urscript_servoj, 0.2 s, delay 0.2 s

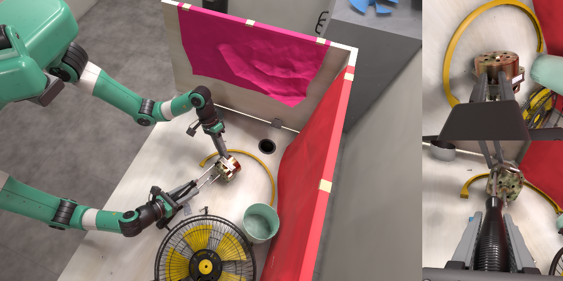R joints -14 17 89 -127 61 -70, 447 86 807, 42 82 -37, 90 -37 21, 33. L joints 17 33 94 -154 100 -120, 505 248 832, 50 -30 -81, 75 -31 58, 16. Torso joints 153. Base. Camera 641 -187 1714, -20 46 -86, 92 39 0
servoj([-0.2403, 0.2899, 1.5495, -2.2131, 1.0617, -1.2169]) # right
rq_move(151) # right
servoj([0.3017, 0.5816, 1.6378, -2.6873, 1.7535, -2.1008]) # left
rq_move(202) # left
set_torso([0.153])
set_base([0.000, 0.000, 0.0000])

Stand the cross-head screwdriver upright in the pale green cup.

servoj([-0.2416, 0.3028, 1.5357, -2.2139, 1.0602, -1.2173]) # right
rq_move(182) # right
servoj([0.2951, 0.5831, 1.6213, -2.6889, 1.7454, -2.1006]) # left
rq_move(203) # left
